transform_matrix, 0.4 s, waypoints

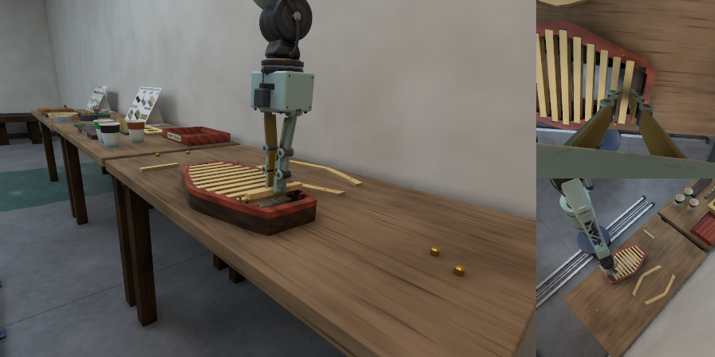R 747 -242 96, -1 0 -100, -6 -100 0, 17. Camera 273 -741 307, 64 71 -29, 75 -66 4
matrix: 0.998 -0.061 -0.008 0.747 -0.061 -0.998 0.005 -0.242 -0.008 -0.004 -1.000 0.096; gripper: 0.017

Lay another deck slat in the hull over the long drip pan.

matrix: 0.998 -0.060 -0.004 0.748 -0.060 -0.998 -0.002 -0.242 -0.004 0.002 -1.000 0.093; gripper: 0.000
